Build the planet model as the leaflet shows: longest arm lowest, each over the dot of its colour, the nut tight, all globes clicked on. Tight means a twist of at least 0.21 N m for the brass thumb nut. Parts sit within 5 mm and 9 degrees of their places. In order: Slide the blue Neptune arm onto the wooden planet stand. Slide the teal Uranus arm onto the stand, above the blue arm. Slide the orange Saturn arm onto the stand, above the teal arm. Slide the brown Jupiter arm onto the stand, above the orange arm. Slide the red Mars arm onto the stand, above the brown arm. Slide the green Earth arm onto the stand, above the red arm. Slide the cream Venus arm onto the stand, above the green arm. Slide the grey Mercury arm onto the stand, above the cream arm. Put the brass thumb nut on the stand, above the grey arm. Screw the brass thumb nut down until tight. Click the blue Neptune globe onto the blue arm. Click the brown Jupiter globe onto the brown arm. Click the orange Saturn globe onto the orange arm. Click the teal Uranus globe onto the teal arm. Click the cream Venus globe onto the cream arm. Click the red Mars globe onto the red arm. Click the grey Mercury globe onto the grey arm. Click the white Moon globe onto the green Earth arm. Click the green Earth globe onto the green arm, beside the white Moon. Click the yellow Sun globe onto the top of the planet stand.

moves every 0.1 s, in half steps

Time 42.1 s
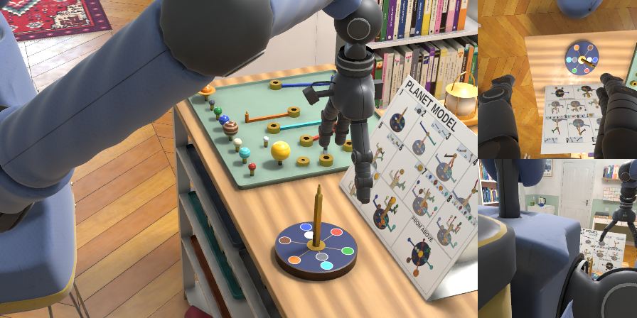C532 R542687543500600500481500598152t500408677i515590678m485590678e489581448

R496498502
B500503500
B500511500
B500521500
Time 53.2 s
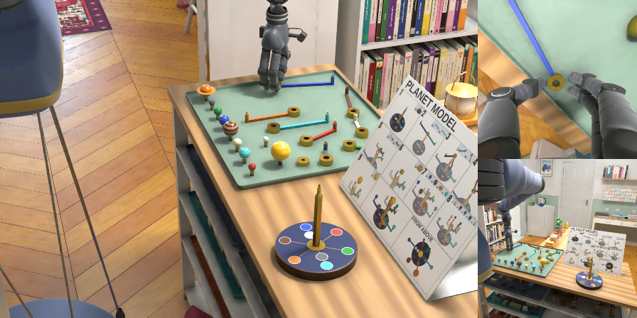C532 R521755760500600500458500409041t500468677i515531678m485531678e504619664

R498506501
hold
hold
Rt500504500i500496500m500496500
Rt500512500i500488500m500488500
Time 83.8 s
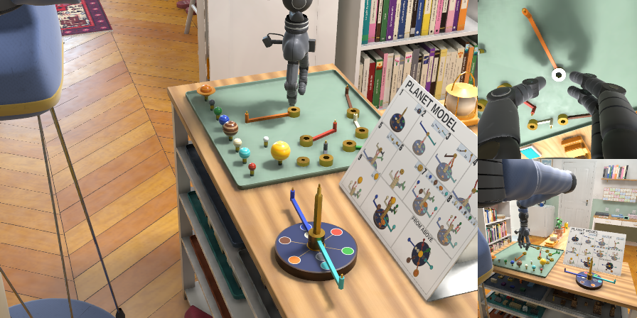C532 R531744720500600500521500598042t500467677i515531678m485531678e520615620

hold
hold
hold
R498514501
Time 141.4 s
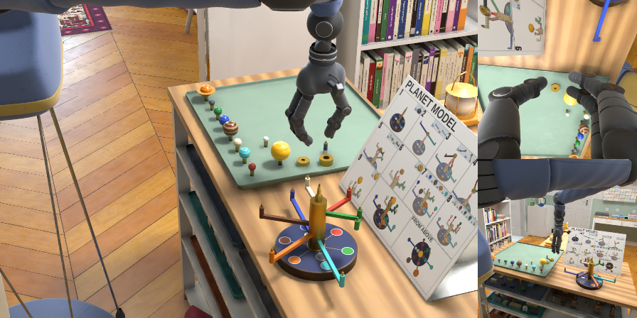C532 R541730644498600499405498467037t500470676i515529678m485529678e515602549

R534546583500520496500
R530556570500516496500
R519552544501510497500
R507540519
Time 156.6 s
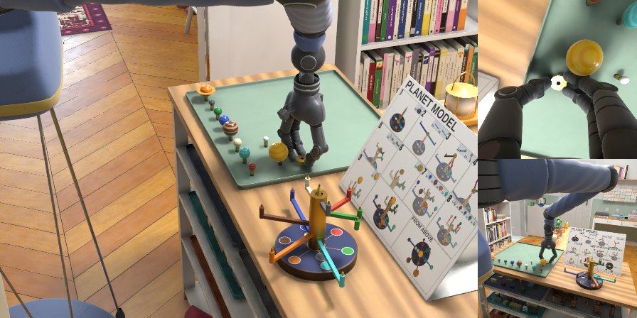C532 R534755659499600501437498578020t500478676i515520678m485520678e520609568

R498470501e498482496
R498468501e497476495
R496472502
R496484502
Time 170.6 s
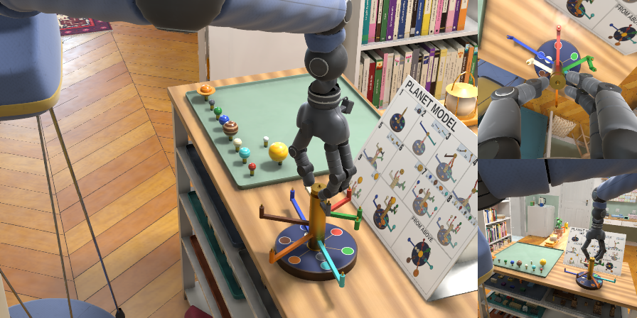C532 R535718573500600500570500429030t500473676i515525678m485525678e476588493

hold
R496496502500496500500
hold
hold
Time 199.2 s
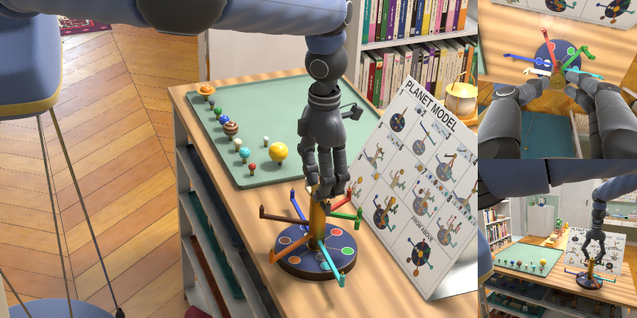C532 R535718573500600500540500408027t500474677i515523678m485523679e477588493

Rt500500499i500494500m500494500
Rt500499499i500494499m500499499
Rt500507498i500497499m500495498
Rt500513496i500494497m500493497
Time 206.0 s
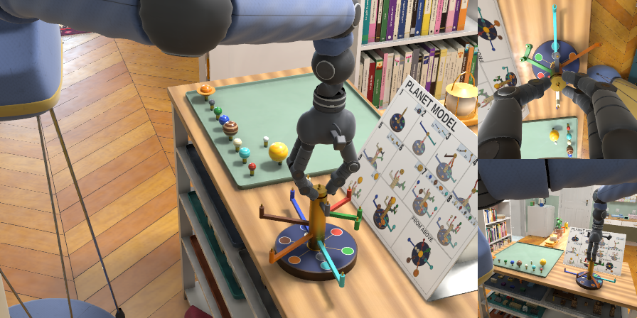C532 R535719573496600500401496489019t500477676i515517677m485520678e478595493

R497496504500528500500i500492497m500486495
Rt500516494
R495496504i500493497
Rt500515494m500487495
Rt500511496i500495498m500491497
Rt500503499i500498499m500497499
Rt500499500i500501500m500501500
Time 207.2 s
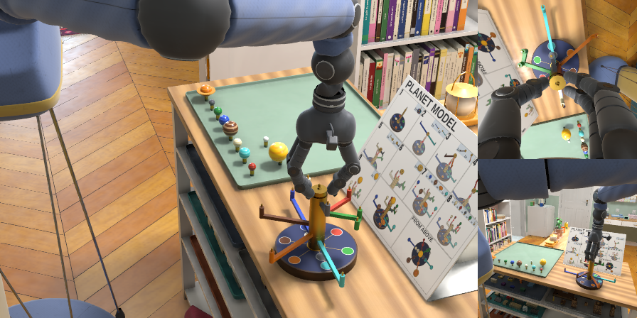C532 R535719573496600500400496502026t500474676i515521677m485524678e477596492

R498496501499496498500
R496488502499484494500t500501500i500503500m500502500
R495484503500468491500t500501500i500504501
R495488503500448496500t500499500m500501500
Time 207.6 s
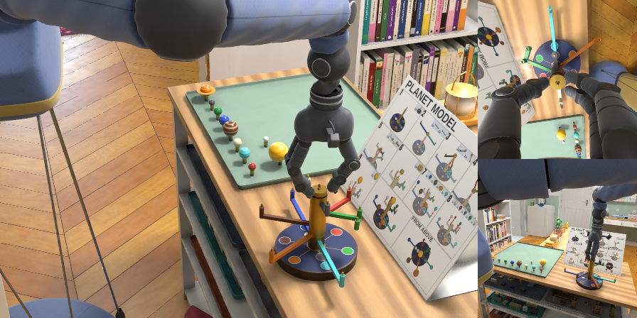C532 R535718573499600500401499489028t500474676i515523677m485525678e476596491

R496494502500432500500t500499500e496490497
R500496500500426500500
R499498503500430500500i500501500
R497506504497446504500
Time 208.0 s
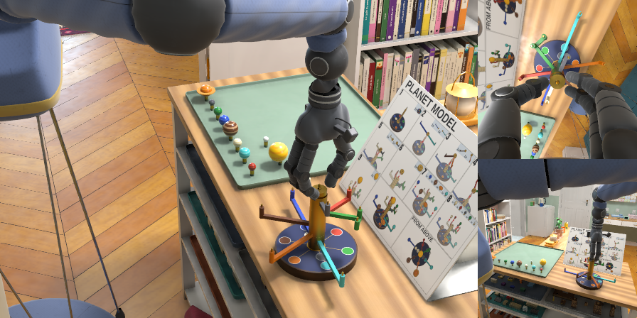C532 R535718573500600500419500441030t500473676i515525678m485525678e476594491

R499510503495462507500
R499506503495482504500
hold
hold
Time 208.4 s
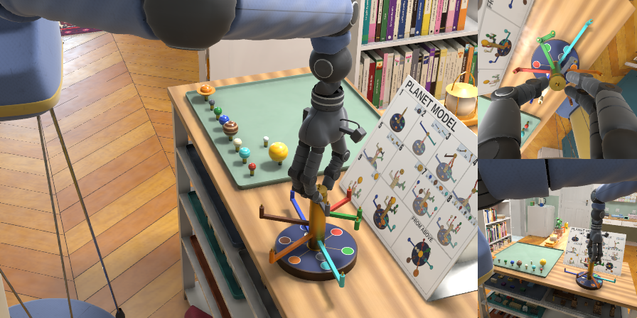C532 R535720573497600497431496428030t500473676i515525678m485525678e479594494

R496496502500500500500m500499500
Rt500505500i500496500m500495500
hold
Rt500499500i500496500m500495500
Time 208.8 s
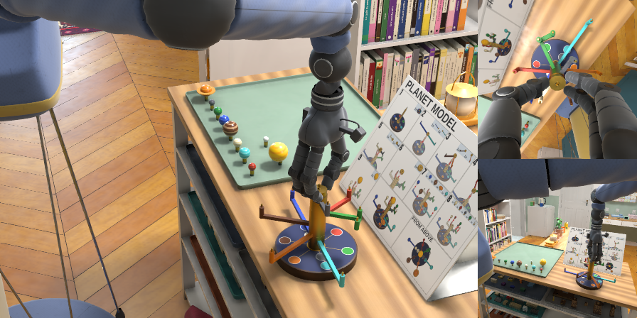C532 R535719573497600497431496428025t500475677i515523678m485522678e479594494

Rt500501500i500499500m500499500
Rt500507498i500496499m500495499
Rt500515495i500491497m500490496
Rt500517494i500490497m500489496
Rt500517494i500491497m500489496
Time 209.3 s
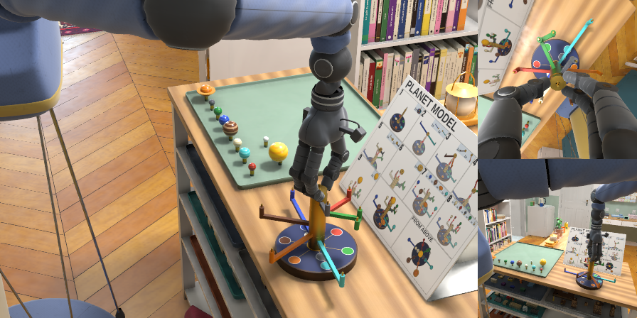C532 R535720573497600497431496428020t500477676i515519677m485519677e479594494

R496496500500512500500t500518493i500489496m500488496e500500500
R496496500500534500500t500519493i500488496m500487496
R497496499499548498500t500518493i500489496m500488496
R497496499499552498500i500490496m500490496
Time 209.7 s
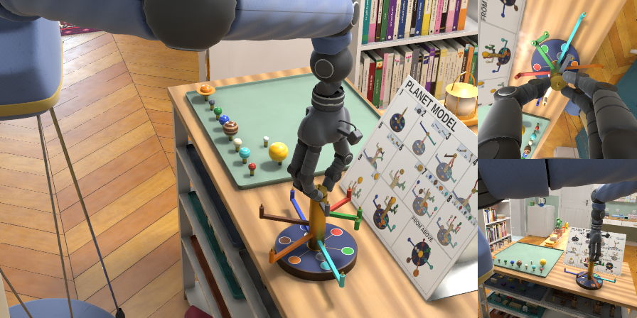C532 R535720573497600498417496444018t500477676i515518677m485518677e479594494

R496496500500540500500t500516494i500491497
Rm500491496
Rt500515495i500492498m500491497
Ri500492497
hold
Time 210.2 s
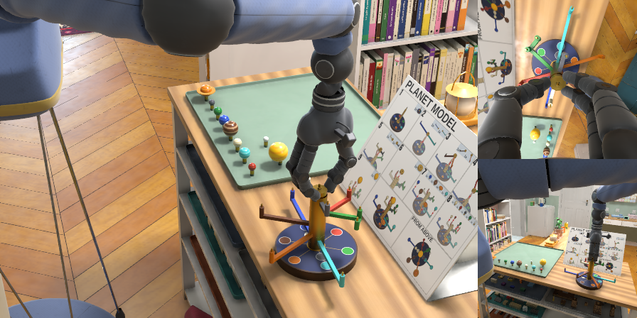C532 R535720573496600499409496458019t500477676i515518677m485518677e478595493

R496496500500516500500e501500502
R496496500500536500500
R496496500500548500500t500514495i500493498m500492497
R496496500500552500500
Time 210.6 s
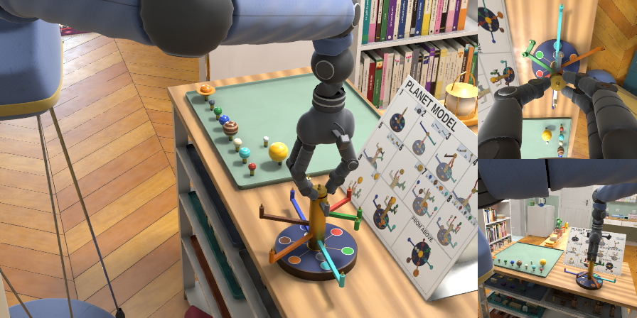C532 R535719573496600500402496478019t500477676i515518677m485518677e478596493

R496496500500540500500i500494498
R496496502498520501500
hold
hold
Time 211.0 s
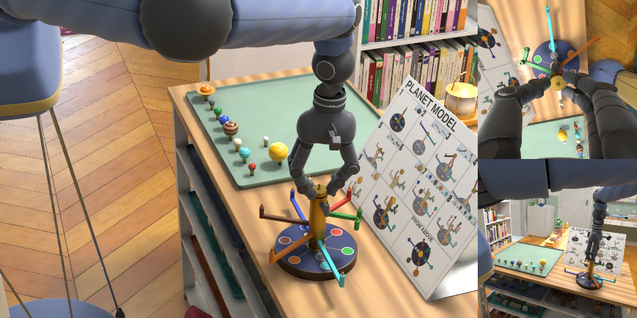C532 R535719573496600500400496496019t500477676i515518677m485519678e478597492

R495496503500522500500e496500495
R495496503500544500500
R495496503500552500500
R495496503500550500500
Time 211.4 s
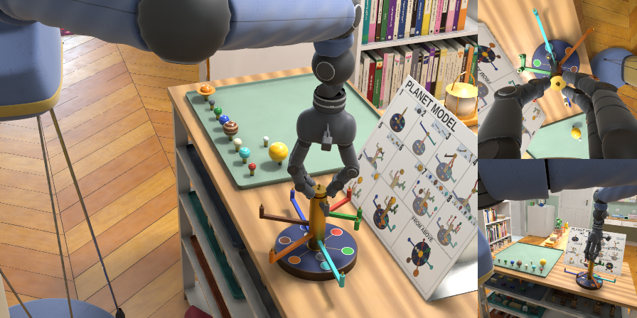C532 R535719573496600501402496520019t500477676i515518677m485519678e477597491

R495496503500532500500
hold
R495496504500504500500
hold
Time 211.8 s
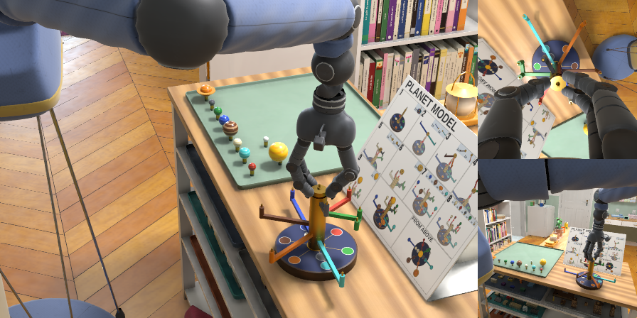C532 R535719573496600501406496533019t500477676i515518677m485519678e476598491

hold
R495496503500518500500
R495496503500534500500e496504495
R495496504500540500500
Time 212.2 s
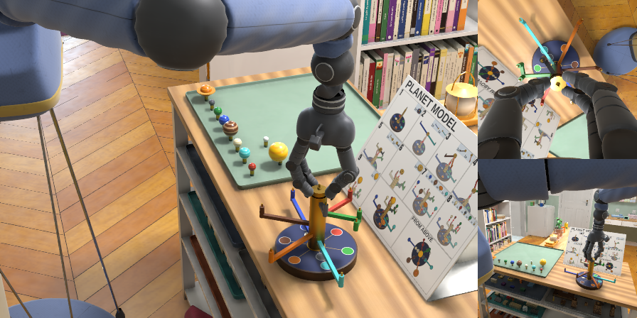C532 R535719573496600502411496545019t500477676i515518677m485519677e476598490

R495496504500542500500
R495496504500542500500
R495496504500540500500
R495496504500526500500
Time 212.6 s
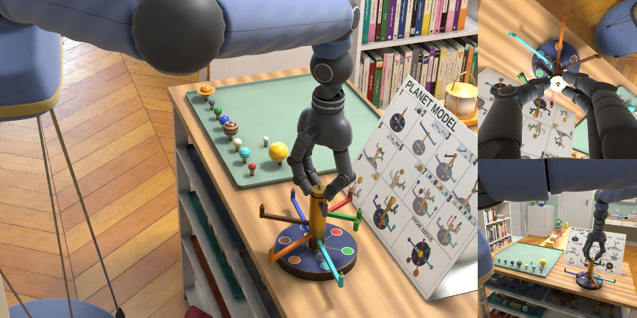C532 R535719573497600502427496569019t500477677i515518677m485519678e475600489

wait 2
Rt500511496i500496498m500493498
Rt500504499i500499500m500498500
Rt500499500i500501500m500501500
Rt500498500i500503500m500502500
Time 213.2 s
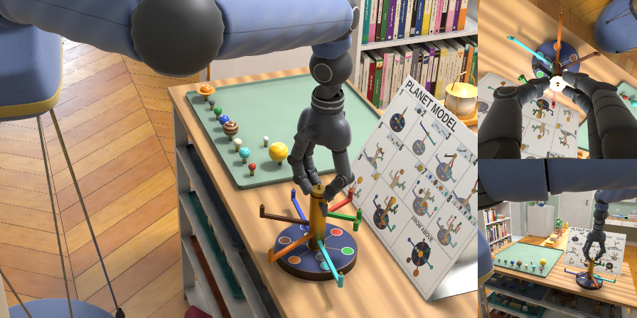C532 R535719573497600502430496571021t500475677i515518677m485520678e475600489

Rt500497500i500504500m500504500
Rt500497500i500504500m500505500
Rt500496499i500508500m500506500
hold
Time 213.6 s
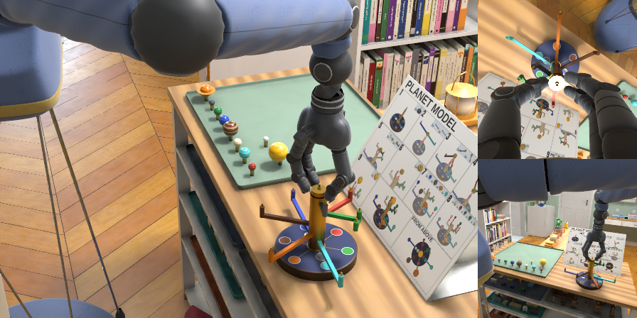C532 R535719573497600503430496572030t500471677i515523677m485525678e475600489

Rt500499500i500505501m500503500
Rt500501500
R498494501
R498482501e496492497
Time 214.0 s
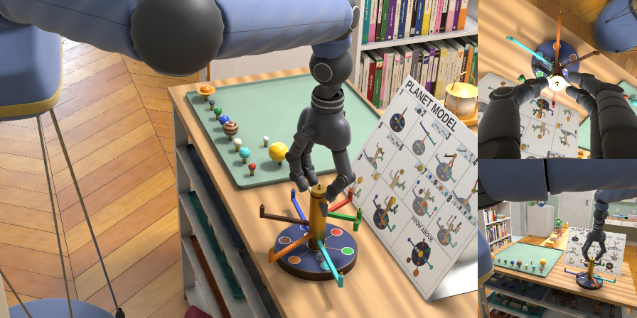C532 R535719573497600503430496572035t500471677i515528678m485527678e475600489

R498468505e497486499
R492454520e498482501
R484452537500498500500e507484510
R473470567500496500500e523484524
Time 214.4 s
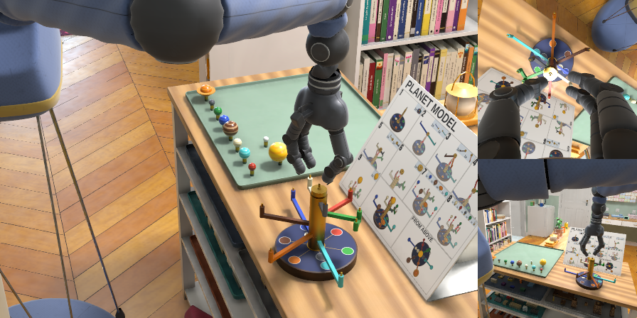C532 R533710578497600503430496571035t500471676i515528678m485528678e475596490

R465494593500494500500
R460512604498490501500
R461518602500488500500e555502558
R459522602500488500500e557504561
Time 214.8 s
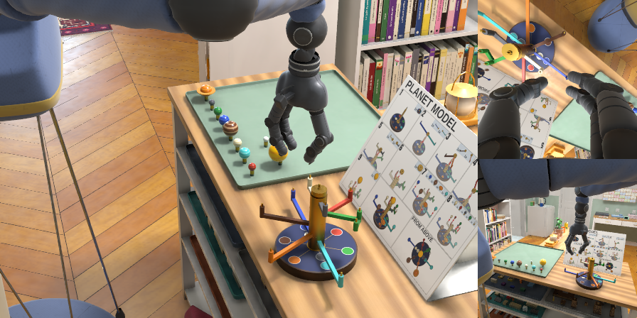C532 R525713600497600502425497566035t500471676i515528678m485528678e486594502

R459522602500488500500e558504568
R460524600502488499500e554510569
R461524602502488499500e553514572
R461522602501488497500e554514583
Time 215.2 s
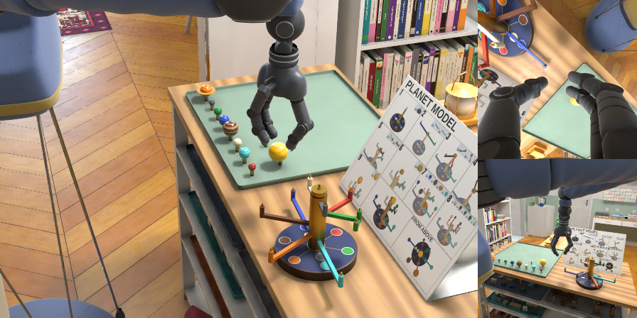C532 R516719622498600501419498559035t500471676i515528678m485528678e499595519

R459524602499488498500e554514587
R461524602500488500500e550516589
R462524601502488499500e545518592
R460524600502488499500
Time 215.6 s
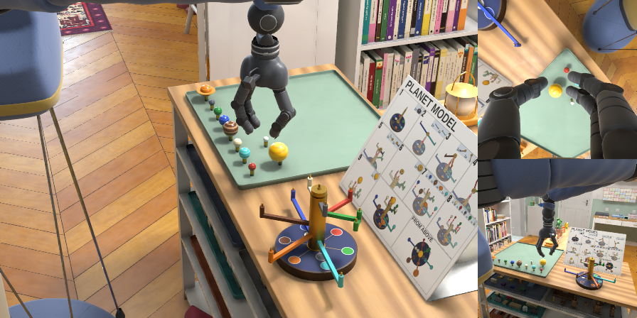C532 R508725643499600500414498551035t500471676i515528678m485528678e511597541

R460524600500488500500
R461522602500488500500e536522600
R461524602501488497500e529518606
R460524600501488497500
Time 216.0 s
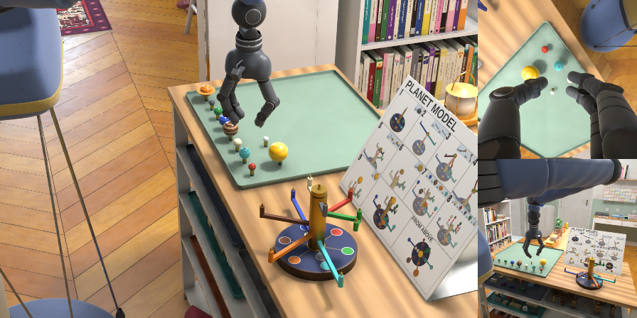C532 R499731665499600500410499543035t500471676i515528678m485528678e519601566

R458524601502488499500
R461522602502488499500
R462524601499490498500e511524613
R462524596499492498500e505522606
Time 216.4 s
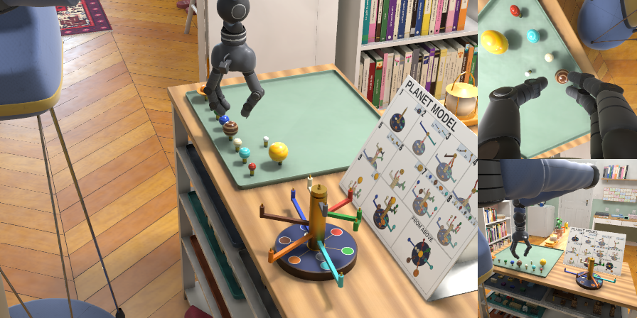C532 R491736687500600499407500536035t500471676i515528678m485528678e522607591

R464522591502492499500e500526591
R470518570e498526568
R481508547e497516544
R489502523
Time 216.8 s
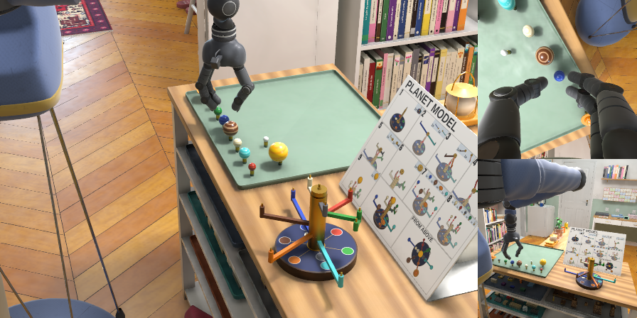C532 R486740700500600500406500533035t500471676i515528678m485528678e522611608

R495500507
hold
hold
hold
hold
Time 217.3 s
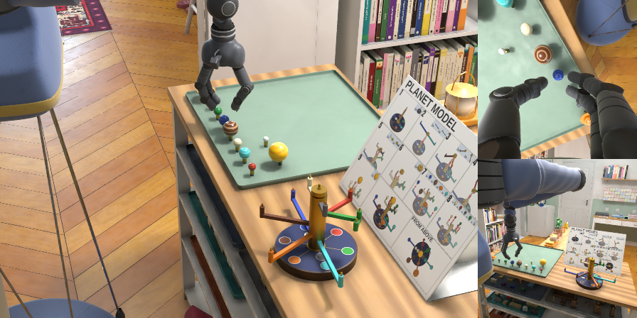C532 R486740700500600500406500533035t500471676i515528678m485528678e522611608

R500482496t500502500i500498500m500499500
R506466484t500505499i500496499m500496499
R514458460t500502500i500498500m500499500
R522458436t500505499i500496499m500496499
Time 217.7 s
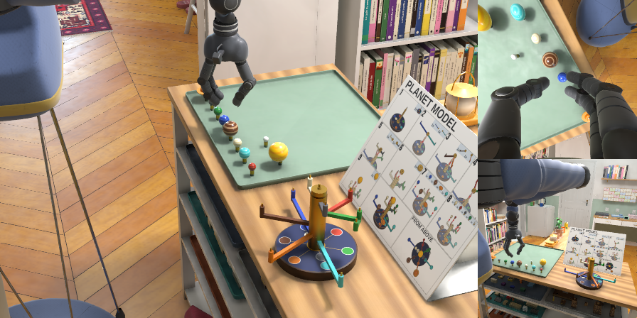C532 R488734694500600500406500533029t500474676i515525678m485526678e522607602

R528462417500502500500t500499500i500501500m500501500e498468405
R532468411498504501500e496470397
R533476408499504503500t500497501e491480391
R533480408499504503500m500501501e487486386
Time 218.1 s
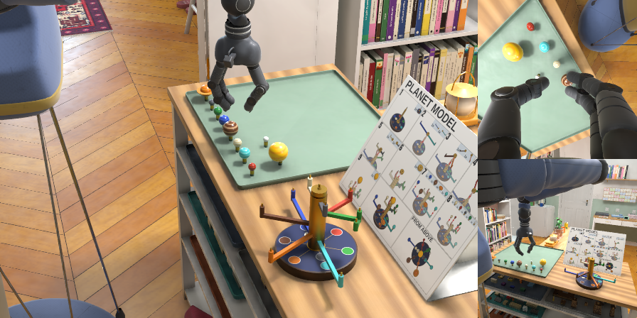C532 R496728674499600501407499535031t500473676i515526678m485526677e521601581

R534482405e481486389
R533482404498504501500e477488393
R532482406e473490395
R534482405500504500500e467490391
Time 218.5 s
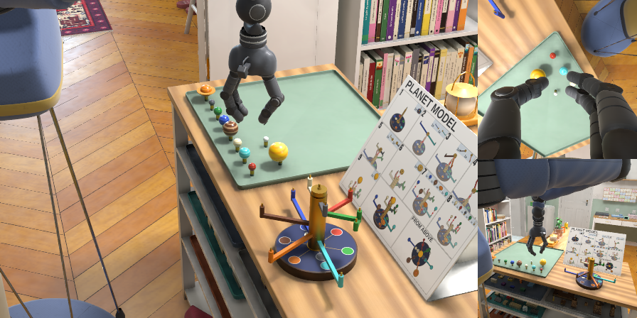C532 R504724653499600501407498538032t500472677i515526678m485527678e516598557

R534484405500504500500e462490396
R534484405498504501500
R533482408498504501500
R533482408498504501500
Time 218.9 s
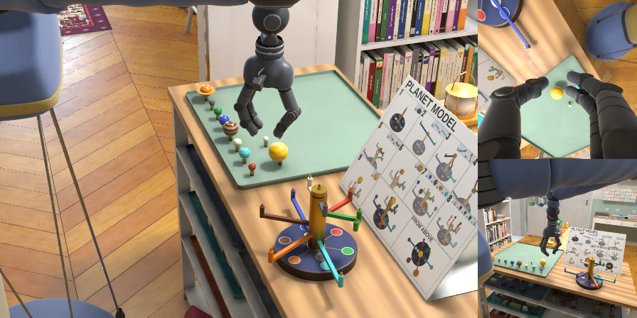C532 R512721632498600501409498541032t500472677i515526678m485527678e508596534

R535482407e452494410
R534482405500504500500e448494416
R534482405e445500415
R532484406498504501500e447500423
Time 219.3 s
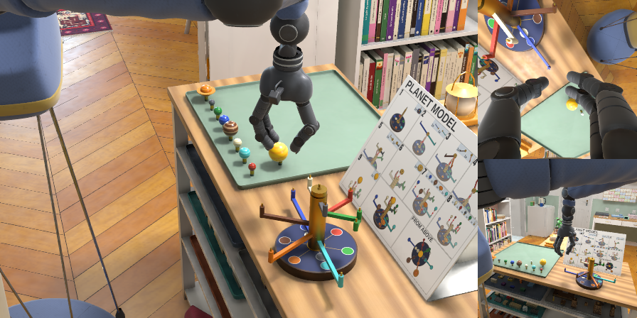C532 R520718612497600502410497543032t500472677i515526678m485527678e496595515

R532484406498504501500e448502430
R533482408498504501500e447502432
R535482407500504500500e445500438
R534482405500504500500
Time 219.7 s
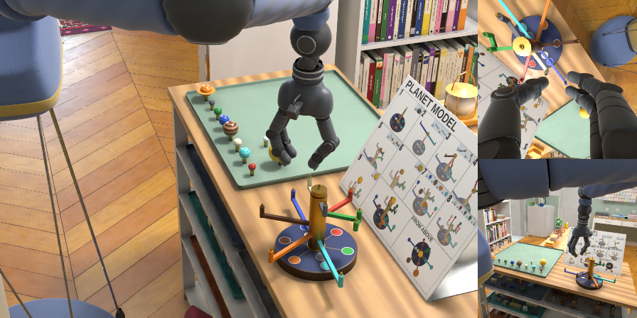C532 R528715591497600503411496545032t500472677i515526678m485527678e485594500

R531482409498502501500
R529484419498502501500
R523488438
R513490458
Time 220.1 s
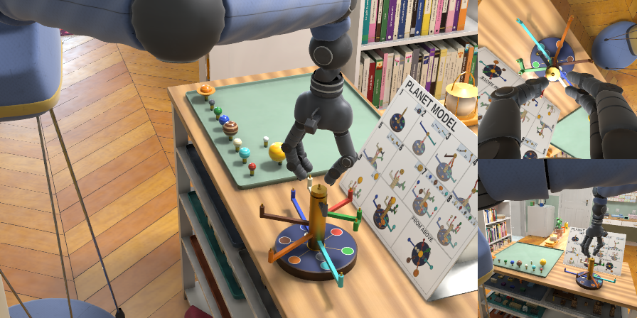C532 R534712575496600503412495546032t500472677i515526678m485527678e476596491

R506492481
hold
hold
hold
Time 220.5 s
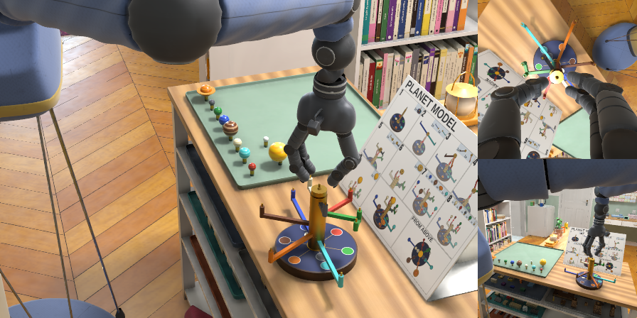C532 R535712573496600502412495546032t500472677i515526678m485527678e474596490

R496508502t500501500m500499500e504502503
R496518500500498500500i500499501e504504503
R498524501
R498524501499498498500i500499500
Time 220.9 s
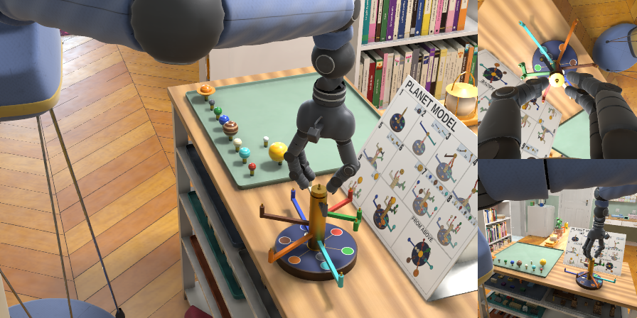C532 R535716573496600502411495545030t500473677i515526679m485526678e475596490

R498520501
R496514502
hold
R496498502
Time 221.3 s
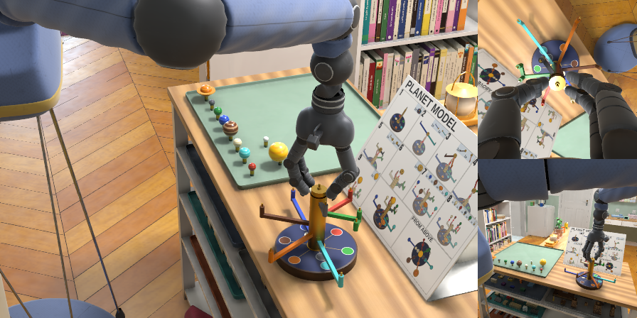C532 R535719573496600502411496545030t500473677i515525678m485526678e476598490

hold
hold
Rt500505500i500496500m500495500
Ri500495500
Rt500501500m500494500
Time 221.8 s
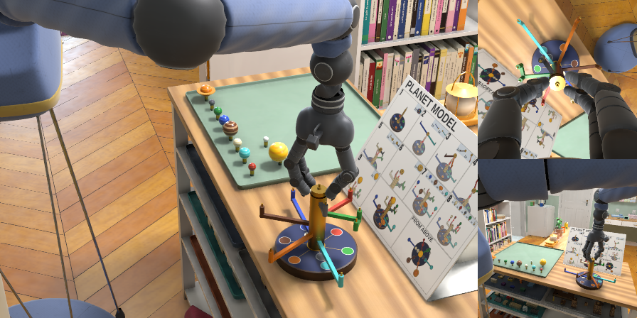C532 R535719573497600502411496545025t500475677i515523678m485523678e476598490

Rt500502499i500500499m500499500
Rt500507498i500498499m500496499
Rt500514495i500493497m500492496
Rt500520492i500488496m500487495
Rt500520492i500489496m500487495
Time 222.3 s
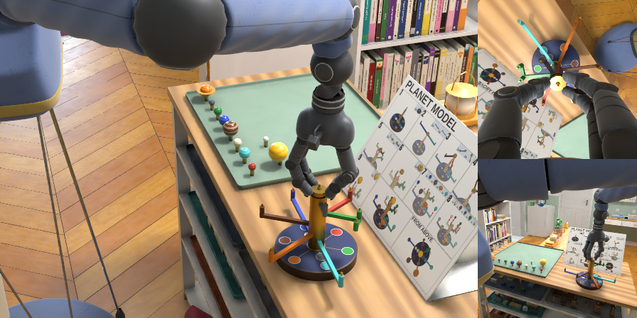C532 R535719573497600502411496545019t500477676i515518676m485519677e476598490

R496496502500496500500
R495496503500478500500i500490497
R495496503500458500500
R496496502500448500500
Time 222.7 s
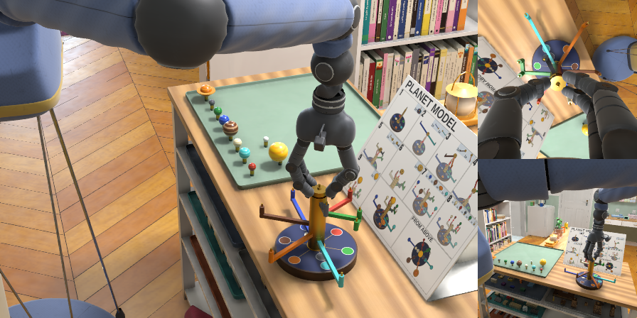C532 R535719573496600501404496526019t500477676i515518677m485519677e476598491

R495496503500446500500e506490508
R495496503498446501500
R495496503498446501500
R495496503500446500500
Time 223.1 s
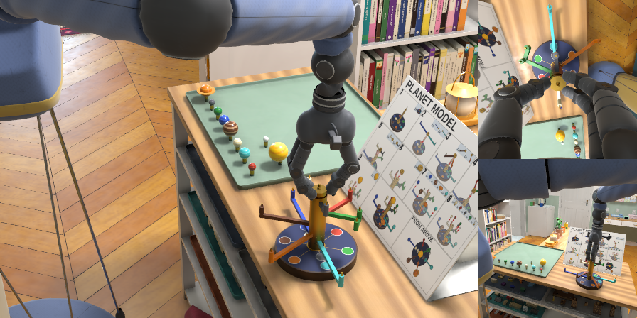C532 R535719573496600499401496488019t500477676i515518677m485519677e478596493

R495496503500450500500
R494496501500466500500
Rt500518493m500489496
hold
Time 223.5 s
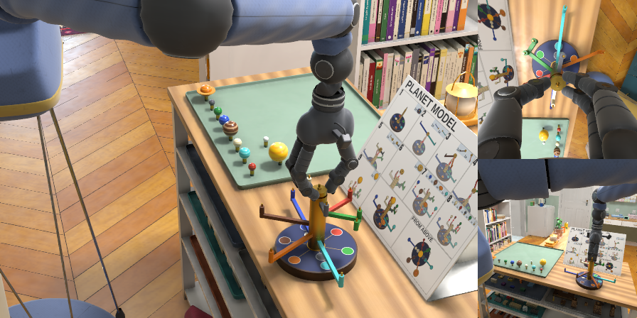C532 R535719573497600499405496470019t500477676i515518677m485519677e478596493

hold
R496496502500520500500e501500502
R498496501500544500500
R498496501500552500500
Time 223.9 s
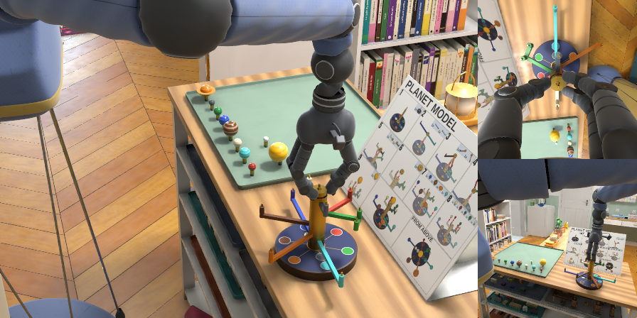C532 R535719573496600500401496490018t500478676i515517677m485520677e478595493

R498496501500550500500t500517494i500491497
R496496502500532500500t500516494i500492497
hold
Rt500515494i500493497
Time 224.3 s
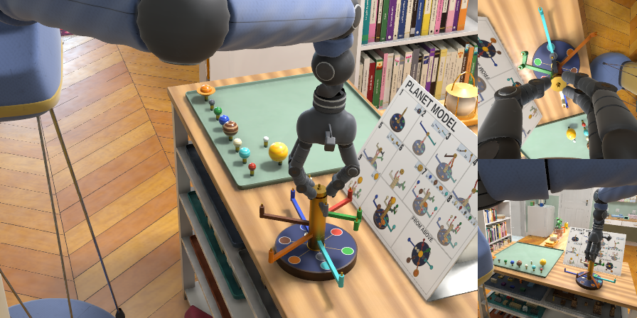C532 R535719573496600500400496508018t500478676i515517677m485520678e477597492

hold
R497496504500496500500
R495496504500472500500e505494506
R495496504500446500500
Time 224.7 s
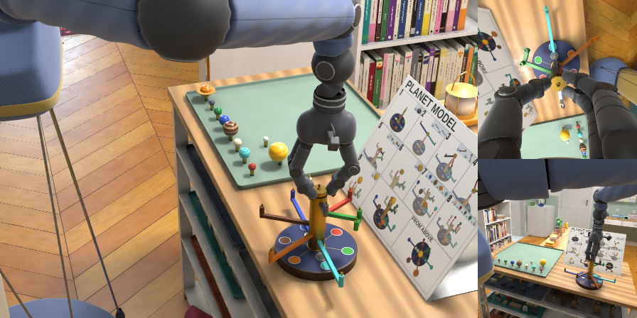C532 R535719573496600500400496494018t500478676i515518677m485520677e477596492

R495496504498434501500
R495496503498430501500
R495496503500428500500e503488505
R495496503500428500500
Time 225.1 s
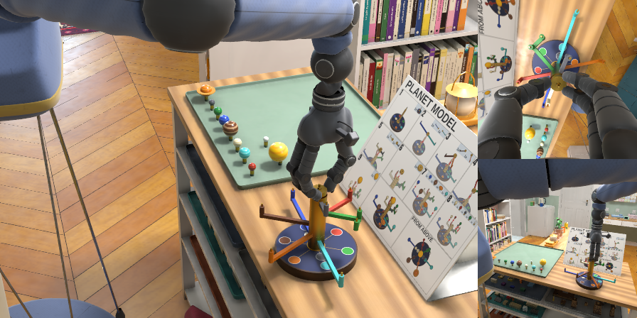C532 R535719573497600498416496446019t500478676i515518677m485520677e478594494

R494496501500428500500
R494496501500432500500
R494496501498456501500
hold
